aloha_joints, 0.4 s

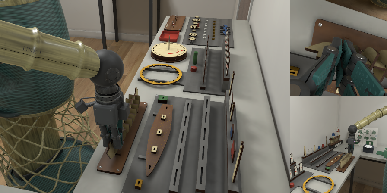R joints 139 41 39 125 -66 -61 43, 591 -188 65, 0 0 -100, -31 95 0, 4. Torso joints 486. Base. Camera 960 -615 591, -43 71 -56, 86 52 -1
[2.431, 0.715, 0.678, 2.183, -1.148, -1.057, 0.757, 0.03, 0.486, 0.000, 0.000, 0.000]

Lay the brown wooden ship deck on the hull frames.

[2.426, 0.720, 0.687, 2.182, -1.150, -1.066, 0.758, 0.17, 0.486, 0.000, 0.000, 0.000]
